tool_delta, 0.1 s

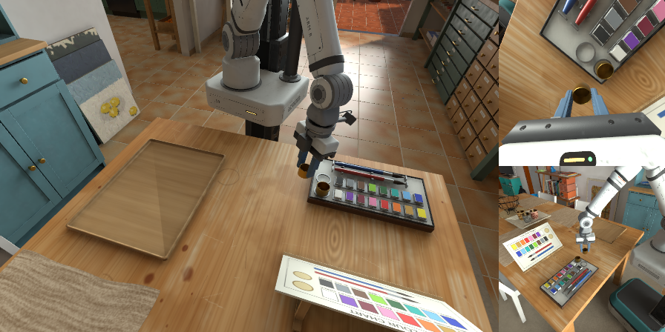R 160 486 493, -8 100 -4, 46 0 -89, 34. Camera 574, 1 70 72, 100 -1 0

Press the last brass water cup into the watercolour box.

R544510497500499500466
